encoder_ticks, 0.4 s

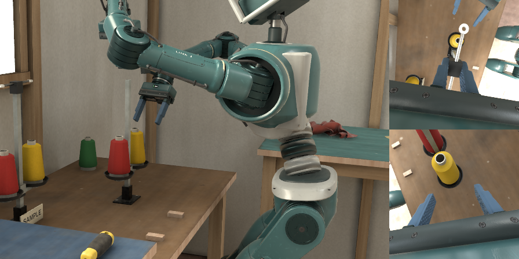R joints 108 49 -110 118 -76 44 -11, 426 -69 225, 15 56 -81, 97 -26 0, 74. L joints 107 27 -71 86 111 -103 -24, 451 71 413, -1 -26 -97, -100 1 0, 21. Torso joints 352. Base. Camera -166 1551 550, 25 -95 -20, -96 -27 4
3278,2602,796,3395,1185,2548,1920,74,3260,2361,1238,3025,3315,873,1776,21,352,0,0,2048

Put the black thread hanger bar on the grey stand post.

3277,2603,796,3395,1186,2548,1919,74,3236,2402,1244,3104,3318,893,1813,0,352,0,0,2048
